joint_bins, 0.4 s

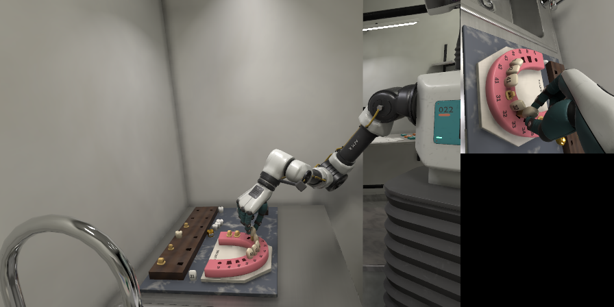R joints -3 39 123 20 -77 9, 428 -388 90, 6 -26 -96, 99 11 3, 6, tips 16 29 124, 16 56 126, 7 45 62, -10 43 56, -22 42 51. Torso joints 442. Base. Camera 891 244 486, -54 -82 -19, -82 56 -9

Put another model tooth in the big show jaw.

127 126 126 127 131 127 0 128 128 128 128 128 128 128 128 128 128 128 128 128 128 128 128 128 128 128
